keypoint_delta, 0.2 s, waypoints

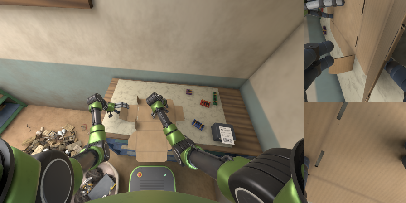R 65 833 465, -1 100 0, -81 0 -58, 126, tips 0 -75 146, 12 74 147, -12 74 147. L -207 794 463, 88 44 15, -44 90 -7, 60, tips 0 40 145, 12 -37 146, -12 -37 146. Base. Head 0 56. Camera 1719, 0 83 56, 100 0 0

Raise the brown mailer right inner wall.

R500512497495499494510502506t500506502i500492504m500495502 L510470500502496500498504500t500500501i500500500m500500500 B500500500 E501500
